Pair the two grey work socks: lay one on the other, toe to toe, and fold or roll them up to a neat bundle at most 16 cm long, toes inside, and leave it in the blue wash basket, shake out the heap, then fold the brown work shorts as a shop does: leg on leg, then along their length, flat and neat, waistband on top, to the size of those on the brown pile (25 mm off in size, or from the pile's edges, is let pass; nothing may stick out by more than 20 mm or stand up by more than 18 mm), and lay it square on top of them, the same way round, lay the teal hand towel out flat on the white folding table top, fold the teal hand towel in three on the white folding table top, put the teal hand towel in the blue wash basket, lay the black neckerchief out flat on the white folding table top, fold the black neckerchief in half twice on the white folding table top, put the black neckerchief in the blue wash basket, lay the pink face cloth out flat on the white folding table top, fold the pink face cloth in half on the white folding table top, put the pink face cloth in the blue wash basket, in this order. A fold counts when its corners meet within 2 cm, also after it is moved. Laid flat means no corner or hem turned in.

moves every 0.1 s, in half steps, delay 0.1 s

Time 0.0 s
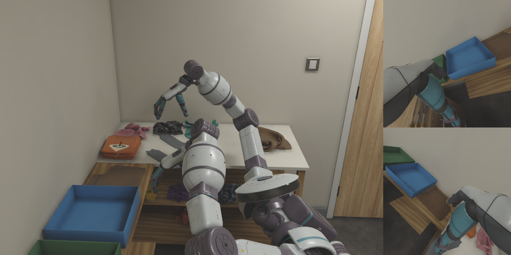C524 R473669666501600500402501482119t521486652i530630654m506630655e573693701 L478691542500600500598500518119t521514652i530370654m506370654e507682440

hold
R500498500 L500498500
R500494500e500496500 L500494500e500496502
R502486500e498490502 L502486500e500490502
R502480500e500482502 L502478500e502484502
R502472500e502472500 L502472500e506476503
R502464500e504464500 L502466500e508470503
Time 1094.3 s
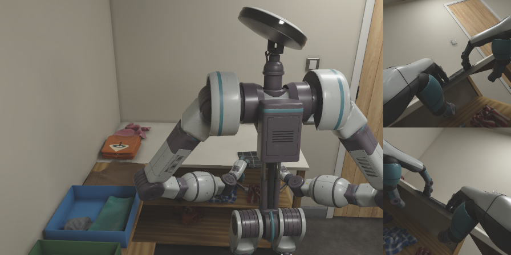C524 R606760676476564573480423560072t521512653i530604655m506604654e696707541 L571761678534564569472577443073t521489653i530396654m506395654e450710571

hold
Lm500504500
hold
Rt500501500i500498500m500497500 L500502502t500498500i500501499m500502500
R498502502t500504500i500499500m500494500 L500500502500500500500t500495500i500503499m500501500
R498500502500500500500t500508500m500491500 L500498504t500491500i500506499m500500501
R498498504t500510500i500499500m500498500 L502496504502500500500t500489500i500509500m500499500
R498498504500500500500t500511500i499500500m500501499 L501496506t500489500i500512500m500500499
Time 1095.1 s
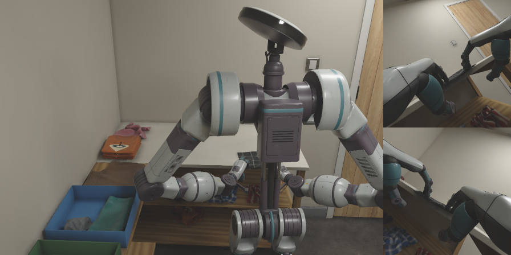C524 R605760676476563574480422560063t521519653i530603655m505601655e696707541 L571761678534563570472578443062t521480653i530401654m506395655e450710571

R498496504502500502500t500510500i500501500 L502496504502500498500t500490500i500512500m500500499
R498494504t500509500 L502494504t500491500i500512500
R498494504502500500500t500509500 L502496504502500500500t500492500i500512500
R498494504502500500500t500509500 L502496504502500500500t500495500i500507500
R498496504t501503499i500494500m500496500 L502498504t501496499i500505499m500505500
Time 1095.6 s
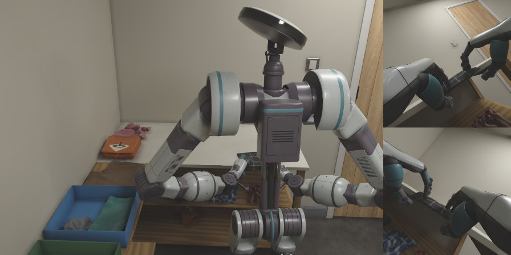C524 R605758677476562575481421559050t521533653i530604655m505603654e696707542 L572759679535561571473579445041t521467653i530416655m506395654e450711571

R500496504502500500500t500498500i500499500m500499500 L502498504502498498500t500502500i500502500m500501501
R500496504t500499500i500497500m500496500 L502496504t500499500i500504500m500503500
R498496502502500500500t500501500i500495500m500494500 L502496502m500505500
R498496502502500502500i500491500m500491500 L502494504502500500500i500502500m500509500
R498496502502500502500t500502500i500489500m500490500 L502494504502500498500t500497500m500510500
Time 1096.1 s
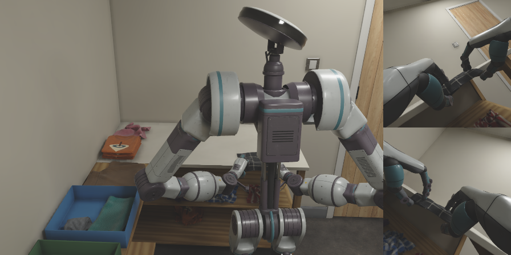C524 R604757678475560576481420557041t522534653i530596655m506595654e696707543 L572758680535560572474580446034t521466653i530421655m506403654e451711572

R500496504i500489500m500490500 L502496502502500498500m500511500
R500494504502500500500t500502500i500489500m500489500 L502496502502500498500m500511500
R498494502504500500500t500499500i500495500m500497500 L502496502m500511500
R498496502t501514497i500492498m500497499 L502496502502500500500t501492498i500508498m500501499
Rt502526491i500486495m501494497 L502496502502500500500t502479494i500516495m500503498
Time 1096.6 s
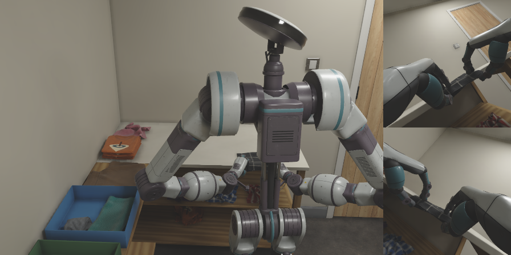C524 R604755679475558577482419555025t522538653i530582654m506584654e696707544 L573756681535558573475581448021t522462653i530423654m506418654e451711572

Rt503531489i500482494m501491497 Lt502476492i499518494m500503497
R500500500t502519492m500492498 Lt501486495i499509497m500504499
Rt501510496i499492498m500495499 Lt501494498i500505499m500501500
Rt501507498i499493499m500497500 Lt501498500i500503500m500498501
Rt500504499i499494499 Lt500501501i500502500m500498501
Rt500501501i500496500m500498501 Lt500502501i500501500
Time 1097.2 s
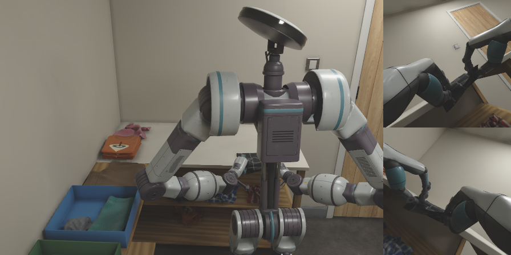C524 R604755679475558577482419555001t523554649i529574652m506578653e696707544 L573756681535558574475582448006t522451650i529432653m506419653e452711572

Rt499498501i500499500m500499500 Lt500503501i500499501m500499501
Rt499496502i500500501 Lt500504501m500499501
Rt499495502i500501501m500500501 Lt500504501i500498501
Rt499495502i500502501m500501501 Lt500504502
Lm500499500
Rt500496501 Li500499501
